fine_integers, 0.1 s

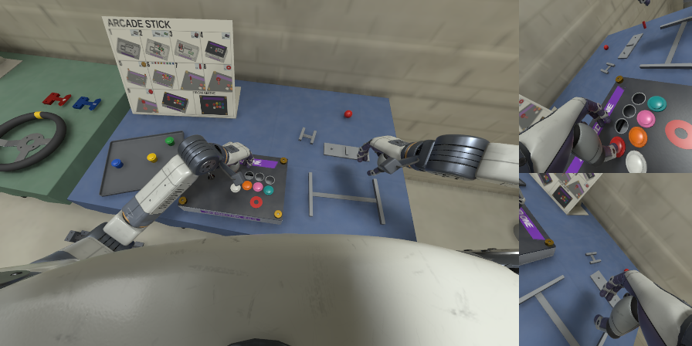R 384 -337 162, 0 0 -100, 99 15 0, 32, tips 15 23 124, 24 70 125, 6 71 125, -10 40 66, -21 39 59. L 429 42 90, 0 0 -100, -75 66 0, 37, tips 16 -20 124, 24 -72 126, 6 -72 125, -10 -42 58, -22 -41 53. Base. Head -3 62. Camera 114 -3 647, 47 -2 -88, -5 -100 0
38367,-33731,16222,-20470,-23825,20,3232,1477,2314,12424,2397,7009,12495,614,7082,12534,-991,4008,6576,-2136,3867,5925,42852,4182,9029,12880,-28621,64,3712,1572,-2024,12422,2385,-7242,12555,631,-7230,12486,-1008,-4180,5819,-2222,-4080,5284,0,0,0,-504,10805

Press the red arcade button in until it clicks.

38376,-33703,16227,-20465,-23823,10,3206,1489,2306,12422,2395,7015,12493,612,7040,12460,-997,4007,6589,-2109,3868,5925,43346,3753,7914,12876,-28625,55,3741,1481,-2054,12423,2382,-7249,12554,631,-7328,12486,-1009,-4048,6299,-2159,-4009,5553,2,-1,2,-507,10804
